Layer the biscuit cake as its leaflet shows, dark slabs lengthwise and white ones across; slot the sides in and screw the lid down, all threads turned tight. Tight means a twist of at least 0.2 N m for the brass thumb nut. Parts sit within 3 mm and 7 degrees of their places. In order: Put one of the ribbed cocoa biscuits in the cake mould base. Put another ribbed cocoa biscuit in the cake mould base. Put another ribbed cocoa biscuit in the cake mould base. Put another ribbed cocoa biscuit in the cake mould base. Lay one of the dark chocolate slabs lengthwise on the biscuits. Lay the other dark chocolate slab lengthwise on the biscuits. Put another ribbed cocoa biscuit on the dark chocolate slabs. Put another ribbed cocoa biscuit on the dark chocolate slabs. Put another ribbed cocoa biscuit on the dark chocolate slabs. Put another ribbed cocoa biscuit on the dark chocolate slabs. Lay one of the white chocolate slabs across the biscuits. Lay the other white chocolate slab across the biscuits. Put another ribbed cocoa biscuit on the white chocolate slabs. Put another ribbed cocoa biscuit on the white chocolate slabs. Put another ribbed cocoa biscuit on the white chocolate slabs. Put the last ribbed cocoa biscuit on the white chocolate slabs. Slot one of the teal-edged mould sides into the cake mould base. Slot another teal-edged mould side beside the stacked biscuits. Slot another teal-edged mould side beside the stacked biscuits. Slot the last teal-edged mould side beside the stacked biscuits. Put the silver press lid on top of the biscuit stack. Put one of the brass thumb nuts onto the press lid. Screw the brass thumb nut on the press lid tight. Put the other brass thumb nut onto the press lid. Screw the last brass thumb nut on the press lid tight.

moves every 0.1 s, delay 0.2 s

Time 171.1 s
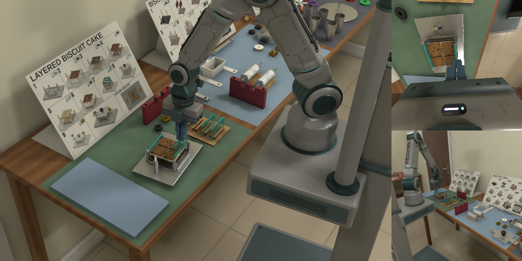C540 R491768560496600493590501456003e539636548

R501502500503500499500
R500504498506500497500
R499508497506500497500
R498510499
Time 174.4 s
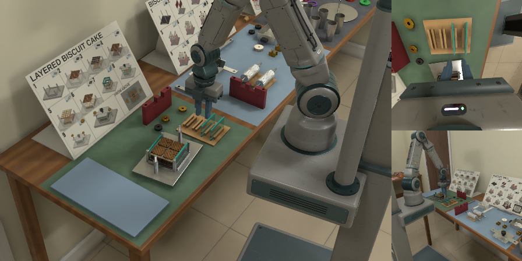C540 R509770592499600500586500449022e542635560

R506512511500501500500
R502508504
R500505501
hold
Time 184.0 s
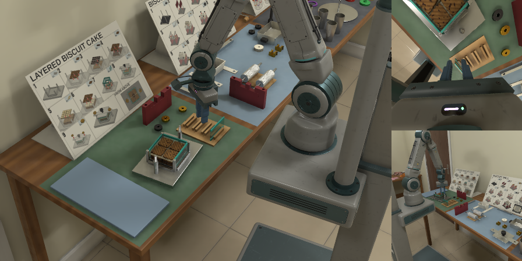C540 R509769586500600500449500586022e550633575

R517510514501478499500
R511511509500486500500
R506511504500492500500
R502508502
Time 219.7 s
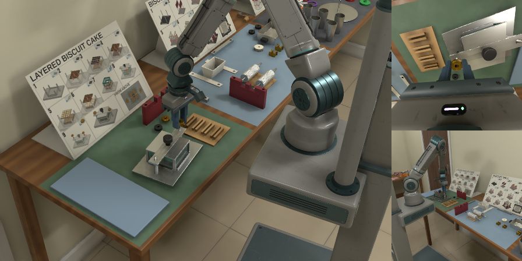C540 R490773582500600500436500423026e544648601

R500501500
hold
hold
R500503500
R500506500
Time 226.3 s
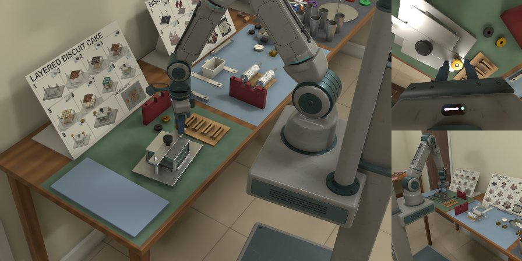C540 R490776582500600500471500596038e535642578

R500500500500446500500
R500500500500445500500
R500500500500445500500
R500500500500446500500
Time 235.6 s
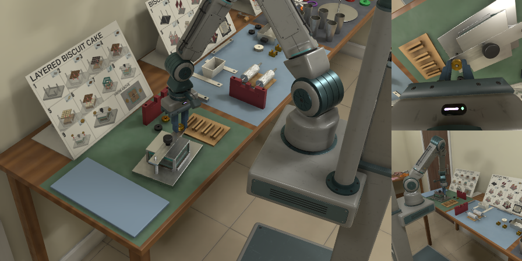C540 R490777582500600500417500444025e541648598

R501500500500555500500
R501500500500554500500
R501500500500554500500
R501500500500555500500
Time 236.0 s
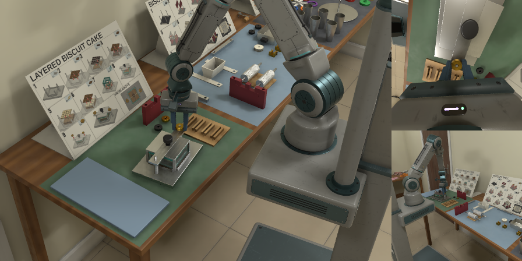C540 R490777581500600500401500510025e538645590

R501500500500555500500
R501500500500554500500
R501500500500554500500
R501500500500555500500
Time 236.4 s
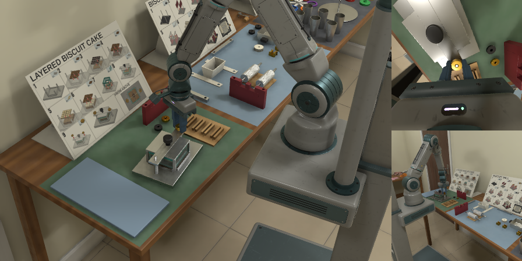C540 R490777582500600500445500583025e536643582

R502500500500555500500
R502501499500555500500
R502501499500554500500
R502501499500554500500
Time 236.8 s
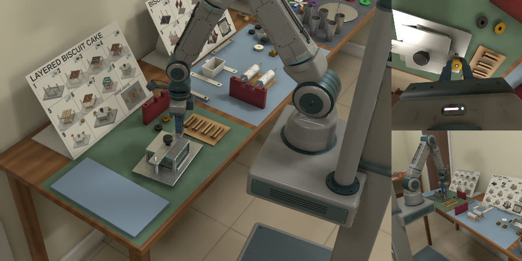C540 R490777582500600500520500598025e534642574

R501501499500555500500
R501501499499555500500
R501501499499554500500
R501501499500554500500
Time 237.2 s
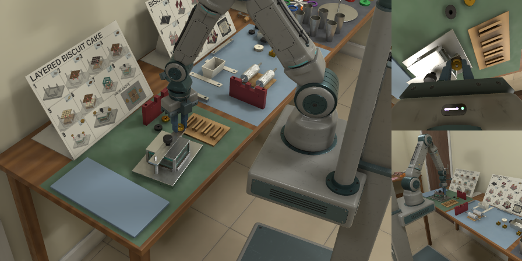C540 R490777582500600501583500555025e531642567

R501501499500555500500
R501501499500555500500
R501501499500554500500
R501501499500554500500
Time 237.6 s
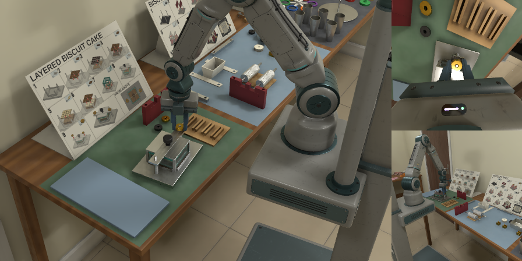C540 R490777582500600500598500480025e529642559

R500501499500555500500
R500501499500555500500
R500501499500551500500e496505485
R500501499500532500500
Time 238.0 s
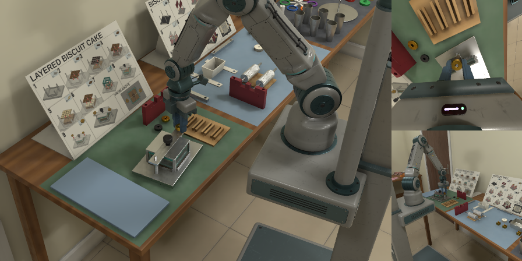C540 R490777582500600500563500423025e527644551

R500501499500513500500
hold
hold
R500501499500499500513
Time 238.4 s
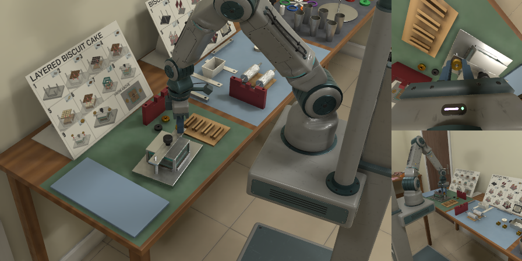C540 R490777582500600500510500401025e526645547

hold
hold
hold
R500500501500496500500
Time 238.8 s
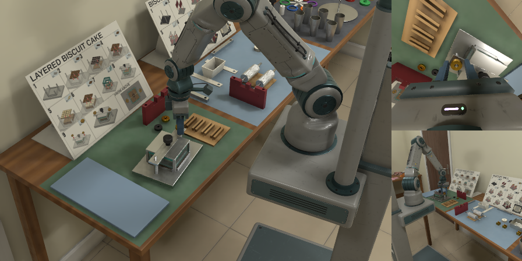C540 R490777581500600500509500400037e526645547

R500500500500478500500
R500500500500458500500
R501499500499447500500
R500499501500445500500
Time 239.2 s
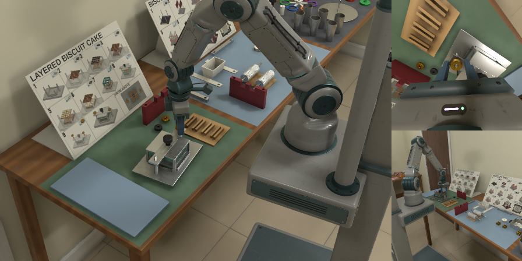C540 R490777582500600501514500401038e526645548

R500500501500446500500
R500500500500446500500
R500500500500445500500
R500500500500445500500
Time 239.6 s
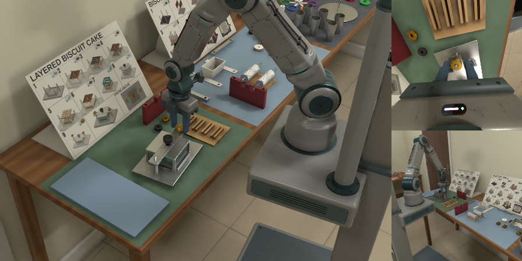C540 R490777582500600501583500445038e528643556

R500500500500446500500
R500500500500446500500
R500499500500446500500
R500500500500445500500
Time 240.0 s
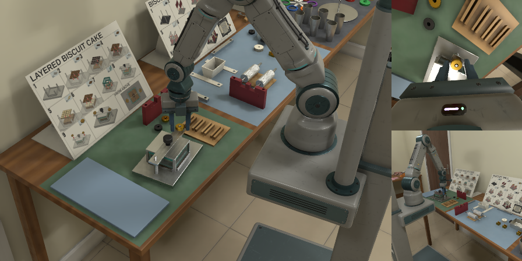C540 R490777582500600501598500520038e530642563

R500500500500445499500
R501500500500446499500
R500500500500446500500
R500500500500446500500
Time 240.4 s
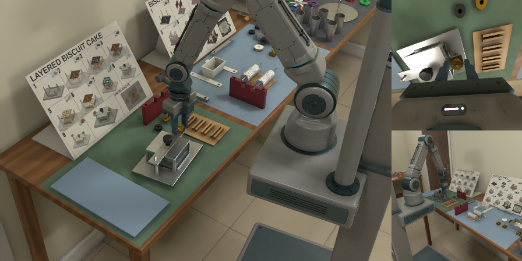C540 R490777582500600500555500584038e533642570

R500500500500446500500
R500500500500445500500
R501500500500445500500
R500500501500446500500
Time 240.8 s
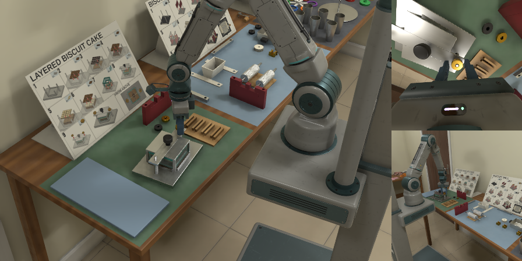C540 R490777581500600500480500598038e535642577

R500500500500446500500
R500500500500446500500
R501500500500445500500
R500500500500445500500
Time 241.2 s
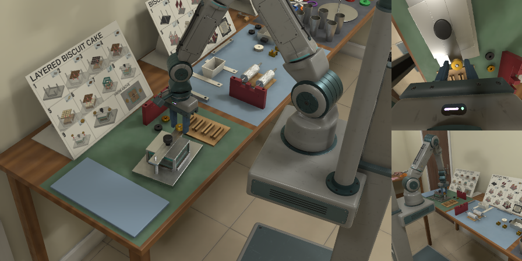C540 R490777582500600500417500555038e537644585

R500500500500446500500
R500500500500446500500
R500500500500446500500
R500500501500449500500
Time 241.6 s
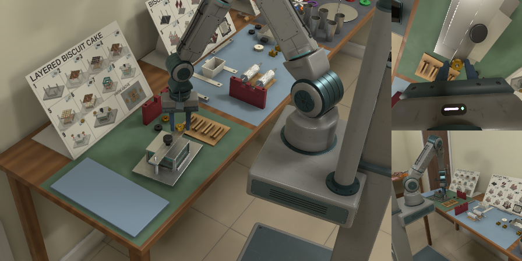C540 R490777582500600500402500480038e540646594

R500500500500467500500
R500500500500487500500
hold
R500500500500501500473
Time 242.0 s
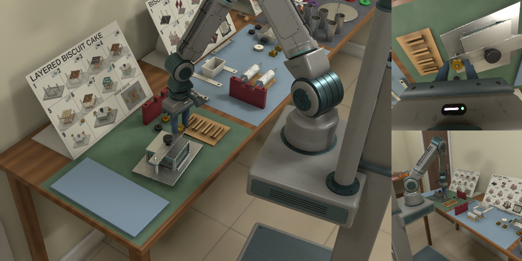C540 R490777582500600500435500424038e542650601

hold
hold
hold
R500500500500503500500
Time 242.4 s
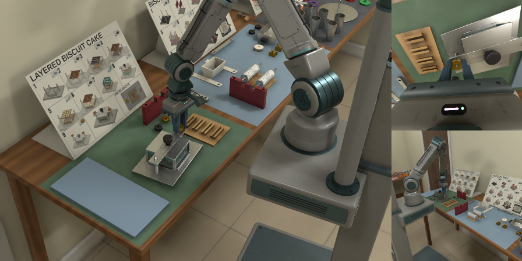C540 R490777582500600500437500423024e542650601

R500500500500522500500
R500500500500542500500
R500500500500552500500
R500500500500554500500
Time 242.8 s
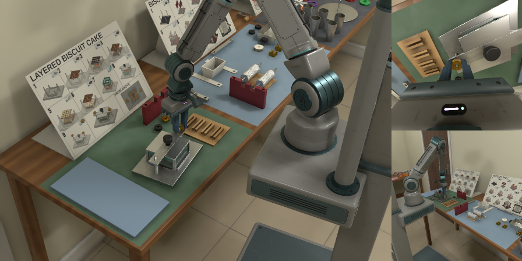C540 R490777582500600500422500437025e541649600

R501500500500555500500
R501500500500555500500
R501500500500555500500
R501500500500555500500
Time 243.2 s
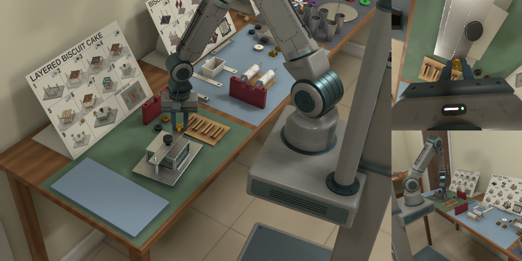C540 R490777582500600500400500510025e539646591

R501500500500554500500
R501500500500554500500
R501500500500555500500
R501500500500555500500
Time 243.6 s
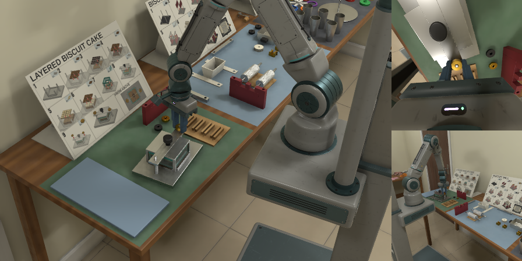C540 R490777582500600500436500577025e536643583

R501500500500554499500
R501500500500554499500
R501500499500555500500
R501500499500555500500e496499486
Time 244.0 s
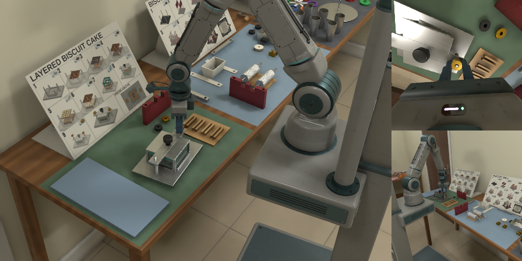C540 R490777582500600500510500600025e534642575

R501501499500554500500
R501501499500554500500
R501501499499555500500
R501501499499555500500
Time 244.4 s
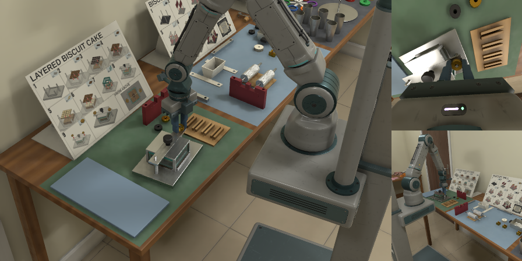C540 R490777582500600501577500564025e532642569

R501501499500554500500
R501501499500554500500
R501501499500555500500
R501501499500555500500
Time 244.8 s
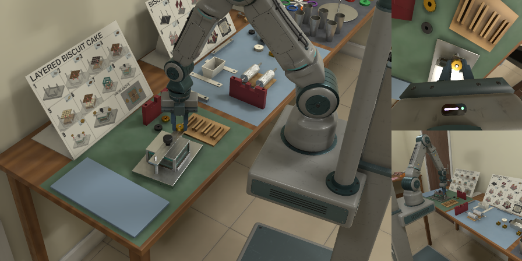C540 R490777582500600500600500490025e530642562

R501501499500554500500
R500501499500554500500
R500501499500555500500
R500501499500551500500
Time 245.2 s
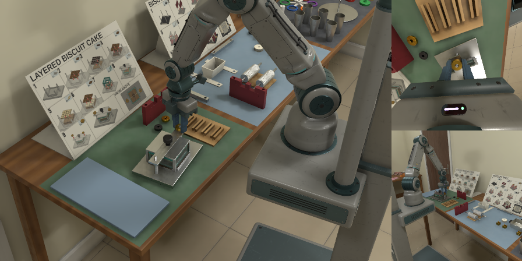C540 R490777582500600500563500423025e528643554

R500501499500533500500
hold
hold
hold
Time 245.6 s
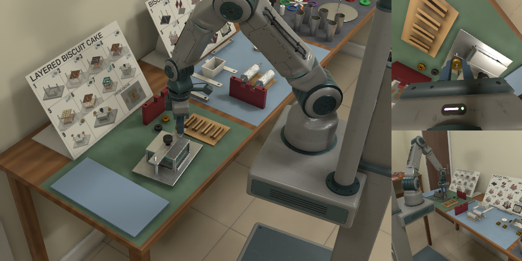C540 R490777582500600500511500401025e525645547

R500501499500499500513
hold
hold
hold
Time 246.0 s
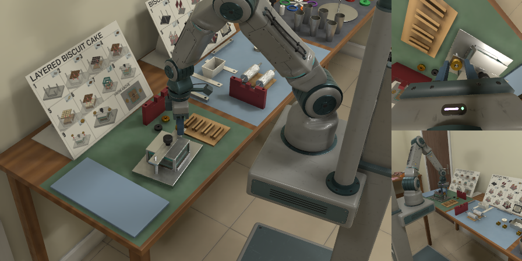C540 R490777582500600500510500400038e525645546

R500500500500488500500
R500500500500468500500
R500499501500452500500
R500499501500446500500
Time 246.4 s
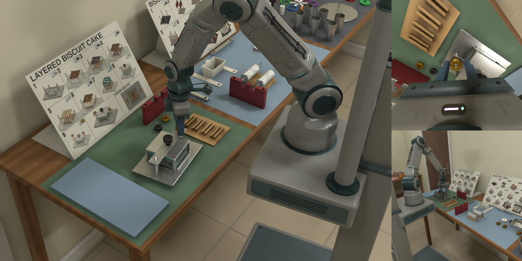C540 R490777581500600500522500402038e525645547

R500500500500445500500
R500500500500445500500
R500500501500445500500
R501500500499446500500
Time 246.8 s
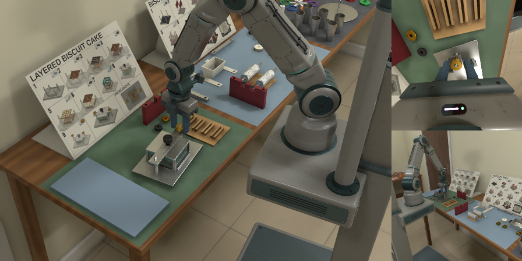C540 R490777581500600501583500445038e527643554

R500500500500446500500
R500499500500446500500
R500499500500445500500
R500500500500445500500
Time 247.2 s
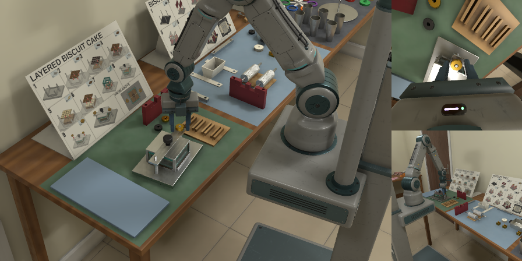C540 R490777582500600500598500520038e530642562

R500500500500446500500
R500500500500446499500
R500500500500446500500
R500500500500445500500
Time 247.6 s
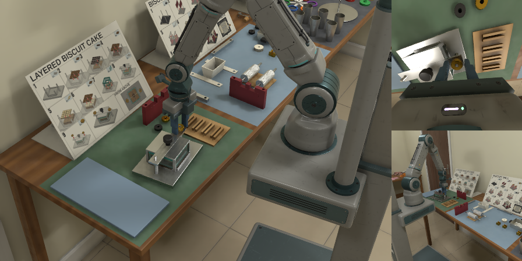C540 R490777581500600500555500583038e532642569

R501500500500445500500
R500500500500446500500
R500500500500446500500
R500500500500446500500e506504522
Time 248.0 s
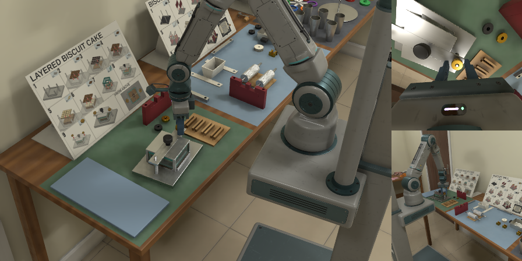C540 R490777582500600500480500598038e534642577

R501500500500446500500
R500500501500446500500
R500500500500445500500
R500500500500445500500
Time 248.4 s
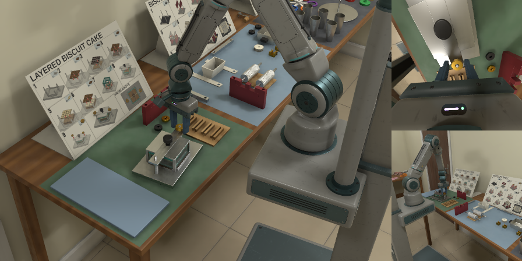C540 R490777582500600500417500555038e537644585

R500500500500446500500
R500500500500446500500
R500500500500446500500
R500500500500445500500
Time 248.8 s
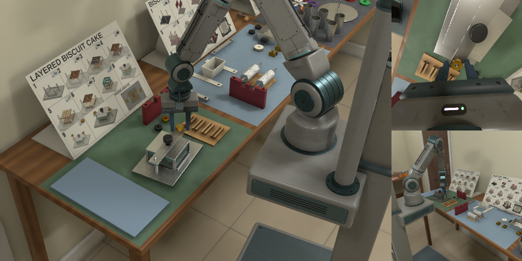C540 R490777581500600500402500480038e539646593

R500500500500457500500
R500500500500478500500
R500500500
hold
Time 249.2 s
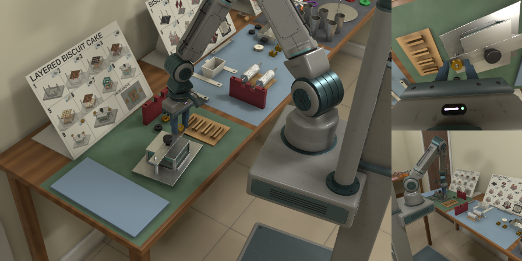C540 R490777581500600500436500424038e541650601

R500500500500501500473
R500500500
hold
hold
R500500500500511500500
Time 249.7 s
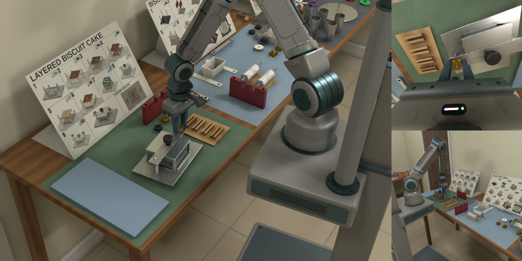C540 R490777582500600500436500423024e541650602

R500500500500532500500
R500500500500549500500
R500500500500554500500
R500500500500555500500
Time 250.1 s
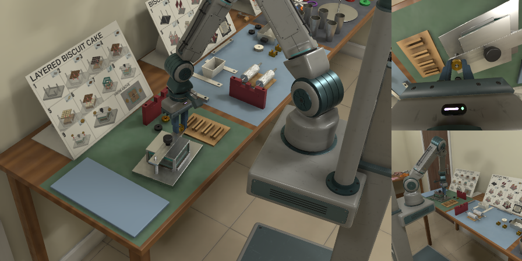C540 R490777582500600500428500430025e541649600

R501500500500555500500
R501500500500555500500
R501500500500554500500
R501500500500554500500
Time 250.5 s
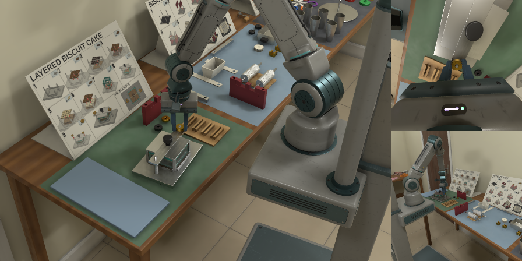C540 R490777582500600500401500510025e538646591

R501500500500555500500
R501500500500555500500
R501500500500555500500
R501500500500554500500
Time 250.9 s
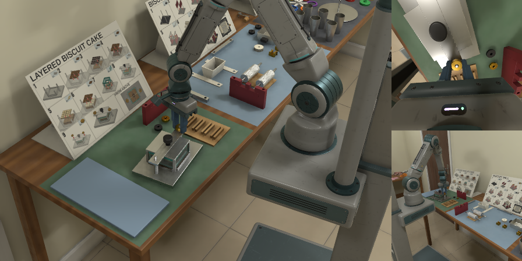C540 R490777582500600500437500577025e536643583

R501500500500554499500
R502500500500555499500
R502500499500555500500
R501500499500554500500
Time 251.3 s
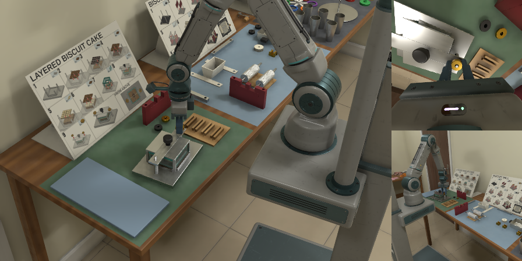C540 R490777582500600500510500600025e534642575

R501500499500554500500
R501500499500555500500
R501500499499555500500
R501500499499554500500
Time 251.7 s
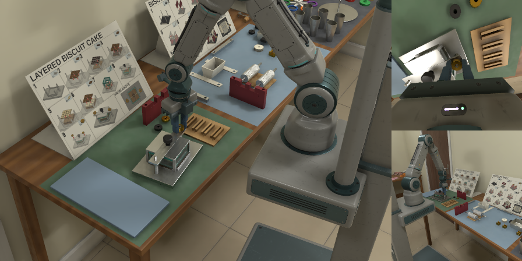C540 R490777582500600501577500563025e531642568

R501500499499555500500
R501500499500556500500e496502484
R501500500500556500500
R501500500500555500500
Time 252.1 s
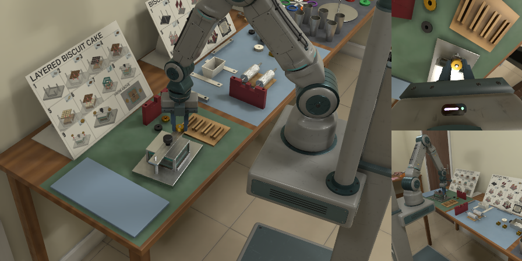C540 R490777582500600500600500491027e529642560

R501500499500555500500
R501500499500555500500
R501500499500555500500
R501500499500543500500
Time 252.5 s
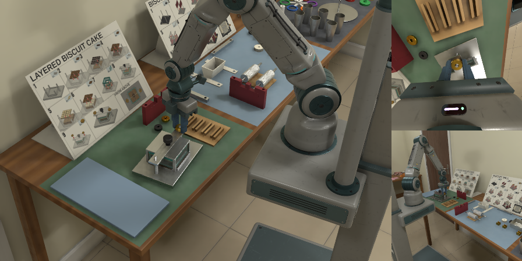C540 R490777582500600500564500423027e527644553

R500500499500522500500
hold
hold
R501500499500500500512
